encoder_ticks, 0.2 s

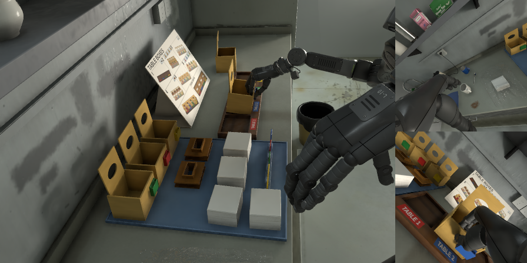R joints -30 45 49 91 78 -44 -36, 324 -658 89, 34 -13 -93, 93 -9 36, 1, tips 16 37 124, 21 53 126, 4 52 124, -13 48 122, -28 49 110. L joints 110 58 -62 104 84 -104 43, 431 290 474, 0 0 -100, -100 0 0, 96, tips 15 12 123, 21 -106 124, 4 -106 125, -13 -107 122, -28 -104 102. Torso joints 354. Base. Camera 613 611 793, -3 -83 -56, -99 10 -9
1704,2557,2606,3086,2930,1544,1636,1,16,37,124,21,53,126,4,52,124,-13,48,122,-28,49,110,3294,2707,1339,3230,2999,863,2536,96,15,12,123,21,-106,124,4,-106,125,-13,-107,122,-28,-104,102,354,0,0,2048

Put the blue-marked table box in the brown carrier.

1718,2561,2599,3053,2968,1536,1603,0,17,53,118,20,41,121,4,50,123,-12,46,120,-28,50,109,3294,2707,1339,3230,2999,863,2536,96,15,12,123,21,-106,124,4,-106,125,-13,-107,122,-28,-104,102,354,0,0,2048
